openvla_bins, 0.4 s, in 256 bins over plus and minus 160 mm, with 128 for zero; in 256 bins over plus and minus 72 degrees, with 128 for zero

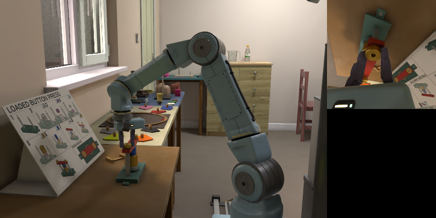R -144 124 1194, 0 98 19, -89 9 -44, 29. Camera 491, -1 -98 -19

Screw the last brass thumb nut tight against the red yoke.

128 126 138 128 213 145 77
